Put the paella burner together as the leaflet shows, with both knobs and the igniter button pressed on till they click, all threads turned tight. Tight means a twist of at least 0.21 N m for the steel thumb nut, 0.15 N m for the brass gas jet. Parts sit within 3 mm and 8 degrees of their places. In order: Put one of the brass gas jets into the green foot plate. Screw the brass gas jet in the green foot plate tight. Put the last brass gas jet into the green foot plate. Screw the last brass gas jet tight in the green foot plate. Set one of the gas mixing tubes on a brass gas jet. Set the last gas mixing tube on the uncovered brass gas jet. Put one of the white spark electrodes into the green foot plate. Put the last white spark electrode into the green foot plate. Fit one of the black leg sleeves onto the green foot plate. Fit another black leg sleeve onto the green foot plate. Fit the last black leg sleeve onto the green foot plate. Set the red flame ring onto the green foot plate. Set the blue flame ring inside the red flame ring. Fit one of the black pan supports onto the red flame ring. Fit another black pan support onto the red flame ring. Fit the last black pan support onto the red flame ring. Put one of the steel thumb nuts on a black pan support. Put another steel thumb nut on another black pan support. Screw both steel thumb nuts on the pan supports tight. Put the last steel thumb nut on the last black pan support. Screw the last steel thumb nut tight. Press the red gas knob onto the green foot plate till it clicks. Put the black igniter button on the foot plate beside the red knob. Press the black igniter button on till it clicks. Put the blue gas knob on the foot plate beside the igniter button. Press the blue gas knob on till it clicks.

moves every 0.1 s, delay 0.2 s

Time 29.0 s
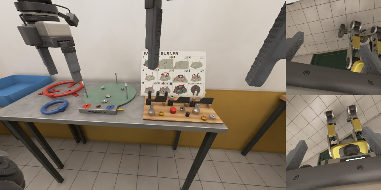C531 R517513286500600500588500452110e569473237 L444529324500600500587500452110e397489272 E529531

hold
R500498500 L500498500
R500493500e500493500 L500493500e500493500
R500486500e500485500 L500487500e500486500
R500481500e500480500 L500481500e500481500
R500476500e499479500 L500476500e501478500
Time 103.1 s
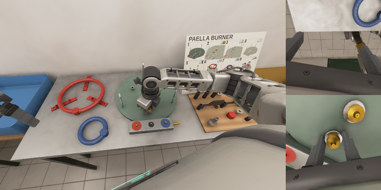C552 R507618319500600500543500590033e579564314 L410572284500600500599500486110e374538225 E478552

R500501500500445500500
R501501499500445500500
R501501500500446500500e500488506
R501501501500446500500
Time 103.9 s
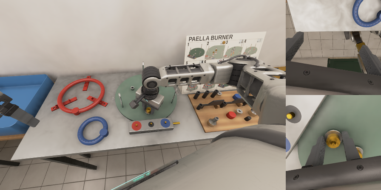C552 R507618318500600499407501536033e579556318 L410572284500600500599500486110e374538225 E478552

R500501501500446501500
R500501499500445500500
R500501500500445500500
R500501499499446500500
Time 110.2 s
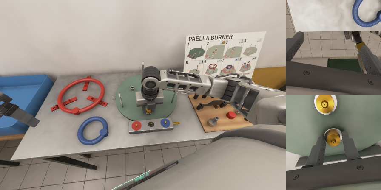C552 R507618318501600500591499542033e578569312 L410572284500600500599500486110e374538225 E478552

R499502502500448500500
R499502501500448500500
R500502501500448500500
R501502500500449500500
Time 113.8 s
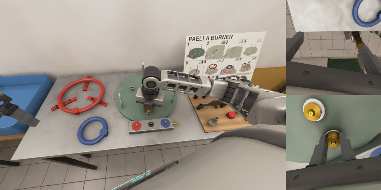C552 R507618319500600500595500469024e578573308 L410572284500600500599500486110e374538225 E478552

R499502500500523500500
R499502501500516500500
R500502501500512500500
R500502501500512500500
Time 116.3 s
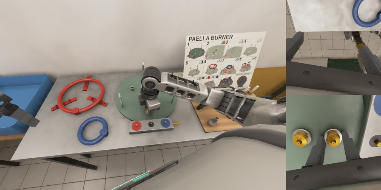C552 R507618318500600500541500409034e576579304 L410572284500600500599500486110e374538225 E478552

R501502501500448499500
R502502502500448500500
R501502503500448500500
R501502503500448500500e504485510
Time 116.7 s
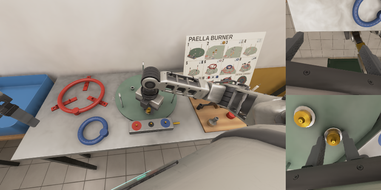C552 R507618318500600499592500461033e577574308 L410572284500600500599500486110e374538225 E478552

R501502502500449500481
R501502503500466500500
R499502501500486501500
hold
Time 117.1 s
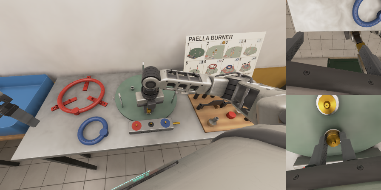C552 R507618319501600500596500529025e578569311 L410572284500600500599500486110e374538225 E478552

hold
R500502500
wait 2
R500502500500511500500
R500502500500522500500
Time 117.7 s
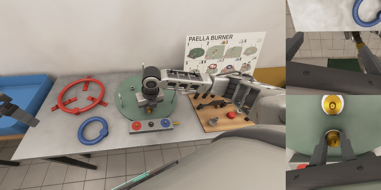C552 R507618319500600500595500530024e579568311 L410572284500600500599500486110e374538225 E478552

R500502500500528500500
R500500500500494500500
hold
hold
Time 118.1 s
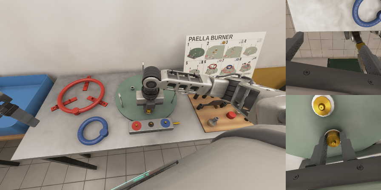C552 R507618319500600500598500521025e578570311 L410572284500600500599500486110e374538225 E478552

hold
hold
R500500500500508500500
R500500500500517500500
R500500500500522500500
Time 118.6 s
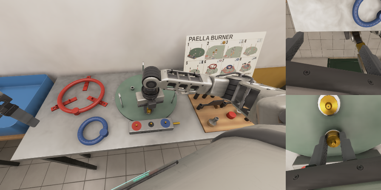C552 R507618319500600500598500520025e579570311 L410572284500600500599500486110e374538225 E478552

R500500500500522500500
R500500500500521500500
R500500501500520500500
R500500500500512500500
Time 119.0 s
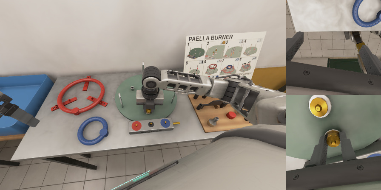C552 R507618319500600500599500490025e578572309 L410572284500600500599500486110e374538225 E478552

R500500500500504500500
hold
hold
R499500500500500500512
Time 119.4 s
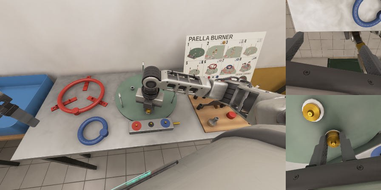C552 R507618319500600500597500475024e578573309 L410572284500600500599500486110e374538225 E478552

hold
hold
hold
hold
hold
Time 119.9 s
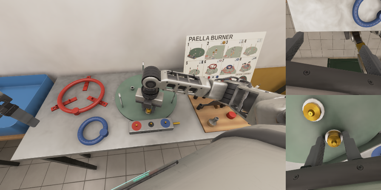C552 R507618319500600500597500475036e578573309 L410572284500600500599500486110e374538225 E478552

R501491500
R502481500500500500497
R507476500
R515476500e515480506
R532481500e534471500
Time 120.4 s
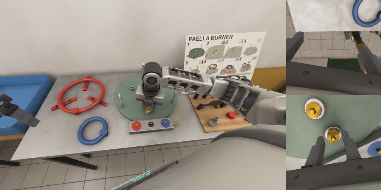C552 R508612319500600500597500475033e579570310 L410572284500600500599500486110e374538225 E478552

R548488499e550468487
R558493497
R561495494
R561496491
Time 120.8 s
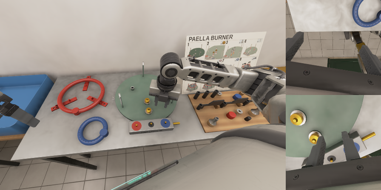C552 R527606318500600500597500475033e598557305 L410573284500600500599500486110e374538224 E478552

R561496488
R561496485
R560496483
R557497480
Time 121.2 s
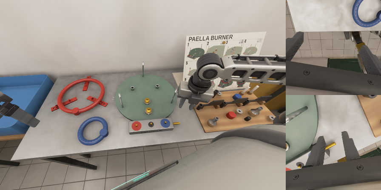C552 R557604312500600500597500475033e618530286 L410573284500600500599500486110e374538225 E478552

R553498479
R541501483
R527504488
R514504495500500500500
